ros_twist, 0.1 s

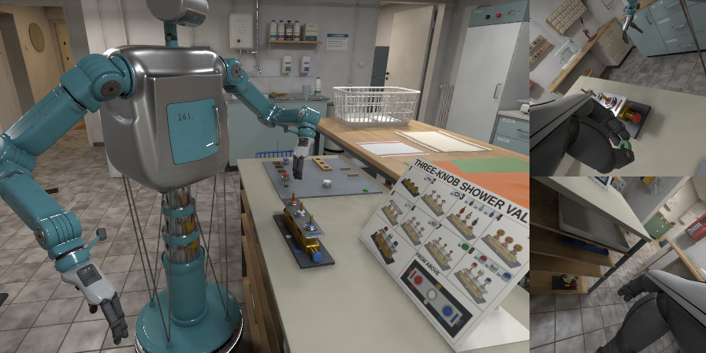R 331 -461 798, 0 0 -100, 100 0 0, 96, tips 15 -12 123, 21 106 124, 4 106 125. L 369 264 929, -1 0 -100, -41 91 0, 13, tips 15 -30 125, 24 -55 125, 6 -59 125. Base. Camera 915 -680 1337, -56 75 -36, 80 60 1

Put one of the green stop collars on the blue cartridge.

right_twist: {linear: {x: 0.000, y: 0.000, z: 0.000}, angular: {x: 0.00, y: 0.00, z: 0.00}}
right_gripper: {position: 0.096}
right_thumb: {thumb_x: 0.000, thumb_y: 0.000, thumb_z: 0.000}
right_index: {index_x: 0.000, index_y: 0.000, index_z: 0.000}
right_middle: {middle_x: 0.000, middle_y: 0.000, middle_z: 0.000}
left_twist: {linear: {x: 0.147, y: -0.183, z: 0.048}, angular: {x: 0.00, y: 0.00, z: 0.00}}
left_gripper: {position: 0.000}
left_thumb: {thumb_x: 0.000, thumb_y: 0.000, thumb_z: 0.000}
left_index: {index_x: 0.000, index_y: 0.000, index_z: 0.000}
left_middle: {middle_x: 0.000, middle_y: 0.000, middle_z: 0.000}
cmd_vel: {linear: {x: 0.000, y: 0.000}, angular: {z: 0.00}}
